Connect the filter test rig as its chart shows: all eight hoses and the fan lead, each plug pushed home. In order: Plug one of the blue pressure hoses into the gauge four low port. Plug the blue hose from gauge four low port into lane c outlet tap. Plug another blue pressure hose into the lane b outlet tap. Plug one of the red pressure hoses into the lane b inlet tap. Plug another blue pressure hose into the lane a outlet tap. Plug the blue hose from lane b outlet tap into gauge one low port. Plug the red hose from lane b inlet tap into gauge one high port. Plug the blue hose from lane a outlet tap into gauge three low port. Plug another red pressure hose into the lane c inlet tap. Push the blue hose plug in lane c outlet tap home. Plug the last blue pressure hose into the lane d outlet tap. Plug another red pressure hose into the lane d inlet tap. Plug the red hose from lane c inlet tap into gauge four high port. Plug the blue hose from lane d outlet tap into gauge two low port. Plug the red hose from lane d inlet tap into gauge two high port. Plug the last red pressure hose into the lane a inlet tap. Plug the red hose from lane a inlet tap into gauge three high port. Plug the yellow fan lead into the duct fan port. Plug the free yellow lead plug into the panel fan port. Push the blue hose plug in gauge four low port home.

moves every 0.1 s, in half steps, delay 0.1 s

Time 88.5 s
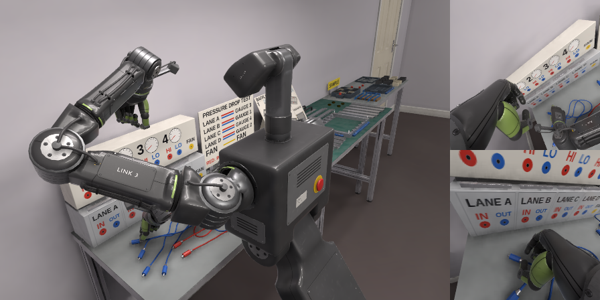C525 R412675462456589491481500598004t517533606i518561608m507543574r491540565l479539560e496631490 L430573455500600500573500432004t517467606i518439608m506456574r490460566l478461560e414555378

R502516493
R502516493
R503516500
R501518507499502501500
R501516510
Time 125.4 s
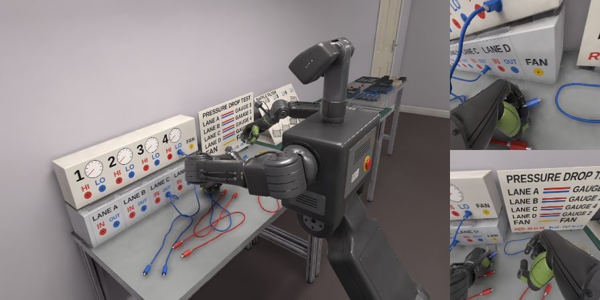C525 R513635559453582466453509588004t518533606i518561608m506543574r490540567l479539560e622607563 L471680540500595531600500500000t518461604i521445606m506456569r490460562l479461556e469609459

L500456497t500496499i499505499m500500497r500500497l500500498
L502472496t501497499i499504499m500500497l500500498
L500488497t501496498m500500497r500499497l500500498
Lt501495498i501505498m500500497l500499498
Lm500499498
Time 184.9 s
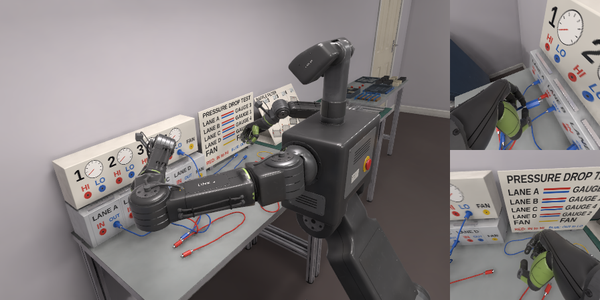C525 R513635559453582466453509588004t518533606i518561608m506543574r490540567l479539560e623607563 L413638472492582556566462565000t517463606i519447608m506455562r490457556l478458551e450595387

L397514498506490497500t502489495i502510494e495504527
L417514514504494499500t502488494i502511493e491502544
L445510521i502512493e493502542
L474506519
L493500510
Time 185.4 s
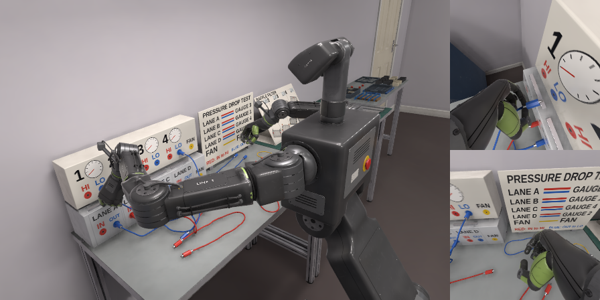C525 R513635559453582466453509588004t518533606i518561608m506543574r490540567l479539560e623607563 L390642473491580559560457567000t517463606i520447608m506455562r490457556l478458551e448596395

Lt502490495i502510494
L503498500t501493497i501507496
Lt501495498i501506497
hold
hold
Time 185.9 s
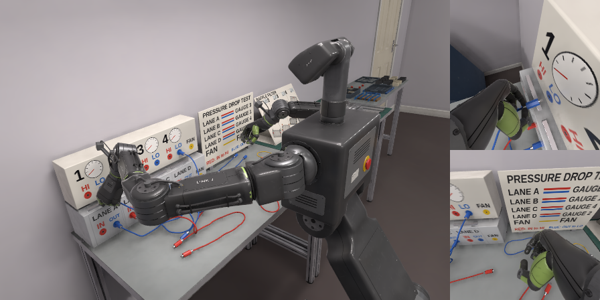C525 R513635559453582466453509588004t518533606i518561608m506543574r490540567l479539560e623607563 L390642473490580559560457567000t517463606i519446608m506455562r490457556l478458551e448596396

hold
hold
hold
hold
L504498499
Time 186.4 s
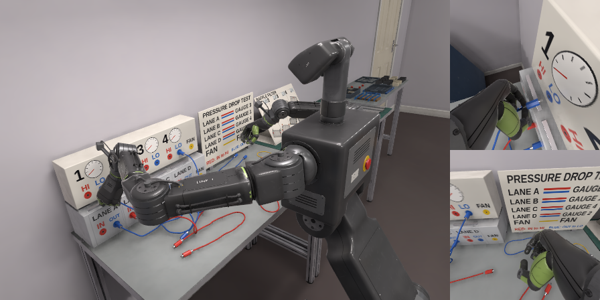C525 R513635559453582466453509588004t518533606i518561608m506543574r490540567l479539560e623607563 L390642474490580559560457567000t517463606i519446608m506455562r490457556l478458551e448596396

hold
L503496500
hold
hold
L501498499
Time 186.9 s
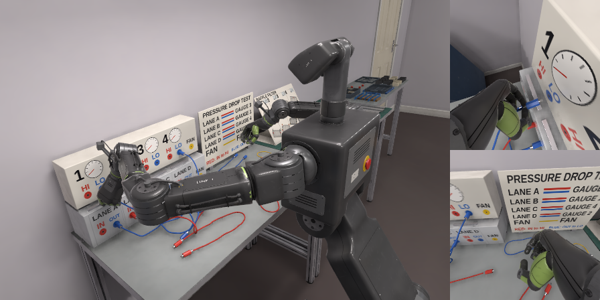C525 R513635559453582466453509588004t518533606i518561608m506543574r490540567l479539560e623607563 L390642474490580559560457567000t517463606i519446608m506455562r490457556l478458551e448596396

L500496500
L496494501
L493492504
L490494504
L491494505
L496496504
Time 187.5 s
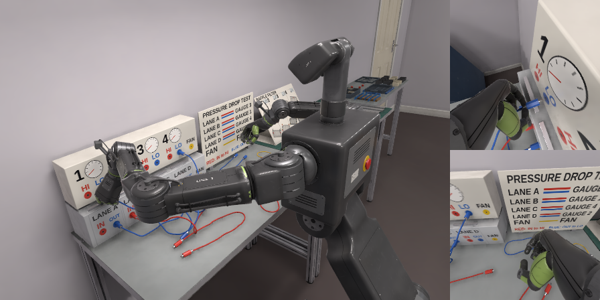C525 R513635559453582466453509588004t518533606i518561608m506543574r490540567l479539560e623607563 L387641475490580559560457567000t517463606i519446608m506455562r490457556l478458551e448596398

L496496504
L494498505
L496494504
L499490501
L499484501t501493497
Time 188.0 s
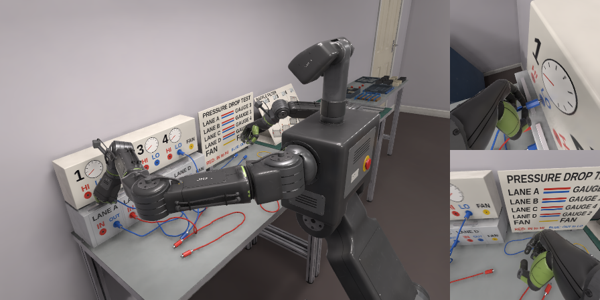C525 R513635559453582466453509588004t518533606i518561608m506543574r490540567l479539560e623607563 L386641476490580559560457567000t517463606i519446608m506455562r490457556l478458551e447596400

L499482501t502492496i502508495
L499486501t502491496i502509495
L498490504t502490495i502510494
Lt502489494i501511493
L500492506t502488494i501513492
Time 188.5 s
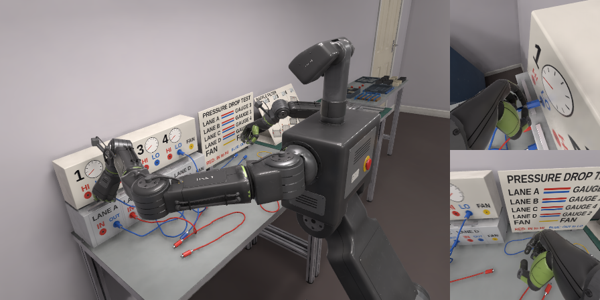C525 R513635559453582466453509588004t518533606i518561608m506543574r490540567l479539560e623607563 L386639475490580559560457568000t516462606i519446608m506455562r490457556l478458551e447595400

Li503512492
hold
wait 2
L498494507
L495492510
L492490512
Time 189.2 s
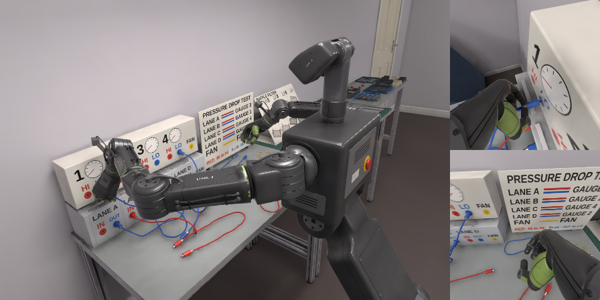C525 R513635559453582466453509588004t518533606i518561608m506543574r490540567l479539560e623607563 L386639476490580559560458568000t516462606i519446608m506455562r490457556l478458551e447595401

L491490517
L489490518501502501500
L488490519
L489494518
L491490517
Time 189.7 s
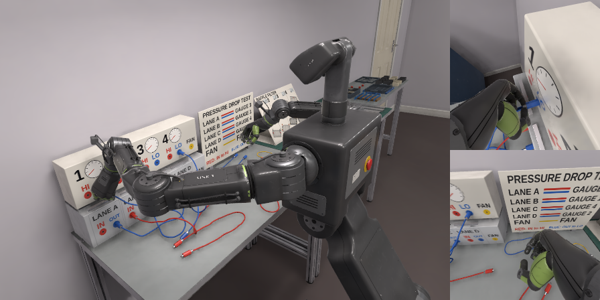C525 R513635559453582466453509588004t518533606i518561608m506543574r490540567l479539560e622607563 L385639477491581559560458568000t516462605i519446608m506455562r490457556l478458551e447595404

L491490517
hold
L495492510
L500494503
L504496499
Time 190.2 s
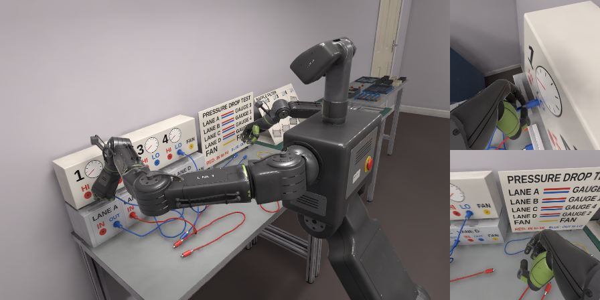C525 R514635559453582466453509588004t518533606i518561608m506543574r490540567l479539560e623607563 L385639477490580559560458568000t516462605i519446608m506455562r490457556l478458551e447595403

L506496495
L507496496
hold
hold
hold
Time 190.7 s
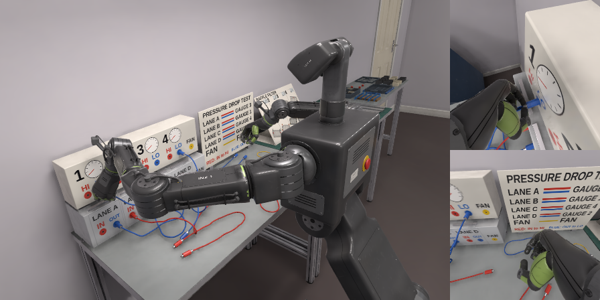C525 R513635559453582466453509588004t518533606i518561608m506543574r490540567l479539560e623607563 L385639477490580559561457567000t516462605i519446608m506455562r490457556l478458551e447595401

hold
L503496497
hold
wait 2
Lt502490494i502511493m500500501
Lt502496497i501504496m500501504r500502502l501502502
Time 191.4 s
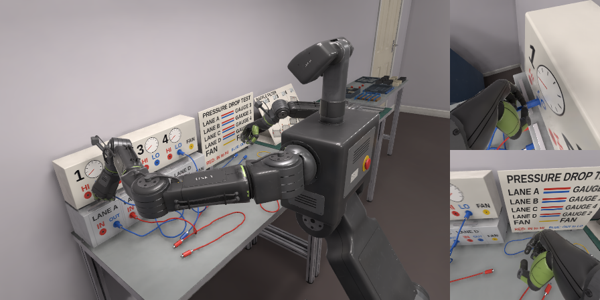C525 R513635559453582466453509588004t518533606i518561608m506543574r490540567l479539560e623607563 L385639477490580559561457567000t517462605i519446608m506455562r490457556l478458551e447595401

Lt501504501i499495499m500503508r500502507l502503504
Lt500508502i498490500m500501507l501502507
Lt499509502i498490501m500500504r500501504l500501506
Lt500506501i499494501m500500502r500500502
Lt500502500m500500502r500500502
